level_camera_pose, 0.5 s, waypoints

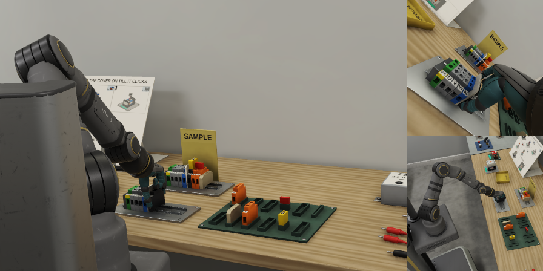R -152 515 1496, 6 98 18, 48 -19 86, 37, tips 11 5 104, 12 71 105, 5 38 53. Base. Camera 555, -2 24 97, 100 7 0
R462629624506598518548481586037t500500500i500500500m500500500 B500500500

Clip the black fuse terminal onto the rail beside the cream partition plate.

R461633624506598518548481586020t506547485i506456483
